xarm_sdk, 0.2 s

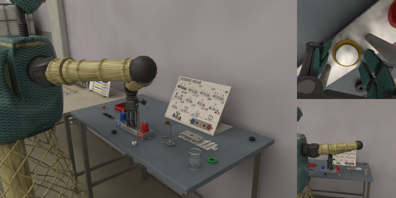R 505 -306 54, -1 -1 -100, -85 -52 1, 66. Base. Camera -377 -1515 668, 61 73 -30, 76 -65 -4
arm.set_servo_cartesian([505.3, -306.1, 53.9, 179.4, -0.1, -58.4])
arm.set_gripper_position(503)
base.move(0.0, 0.0, 0.0)

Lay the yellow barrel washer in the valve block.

arm.set_gripper_position(533)
